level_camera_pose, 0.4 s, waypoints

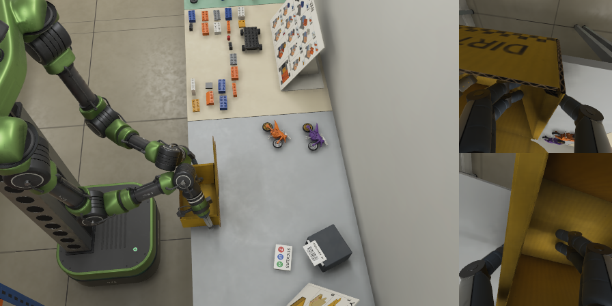R -129 1596 622, 12 99 2, -45 4 89, 63, tips 0 -40 146, 12 40 146, -12 39 147. L -164 1579 793, 40 91 -11, -8 15 99, 38, tips 0 27 145, 12 -29 146, -12 -26 146. Base. Camera 2419, -2 87 49, 100 3 0
R468899405512599502455504589063t500500500i500500500m500500500 L459895448540591489492515599038t500500500i500500500m500500500 B500500500

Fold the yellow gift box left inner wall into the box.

R468900405512599501455504589064i500502502 L459895448539591490492514599015t500491499i500509499m500508499
